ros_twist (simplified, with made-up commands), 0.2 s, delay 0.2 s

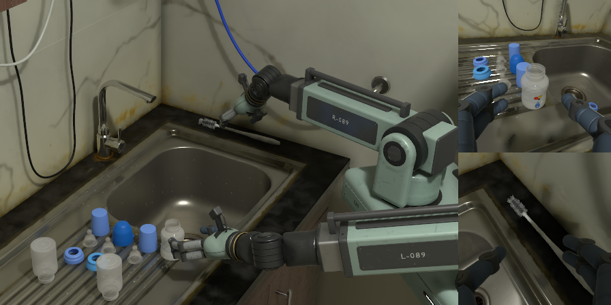R 272 -703 73, 7 -62 -78, -98 -19 6, 73, tips 0 -46 146, 12 44 147, -12 44 147. L 529 -226 65, 41 -82 -40, -89 -45 0, 70, tips 0 44 146, 12 -43 147, -12 -43 147. Camera 878 1050 1072, -27 -82 -51, -96 29 4

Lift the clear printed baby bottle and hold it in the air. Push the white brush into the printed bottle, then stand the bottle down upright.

right_twist: {linear: {x: -0.041, y: -0.030, z: -0.070}, angular: {x: 0.00, y: 0.00, z: -0.08}}
right_gripper: {position: 0.074}
right_thumb: {thumb_x: 0.000, thumb_y: 0.000, thumb_z: 0.000}
right_index: {index_x: 0.000, index_y: 0.000, index_z: 0.000}
right_middle: {middle_x: 0.000, middle_y: 0.000, middle_z: 0.000}
left_twist: {linear: {x: 0.033, y: -0.066, z: -0.045}, angular: {x: 0.00, y: 0.00, z: 0.02}}
left_gripper: {position: 0.070}
left_thumb: {thumb_x: 0.000, thumb_y: 0.000, thumb_z: 0.000}
left_index: {index_x: 0.000, index_y: 0.000, index_z: 0.000}
left_middle: {middle_x: 0.000, middle_y: 0.000, middle_z: 0.000}
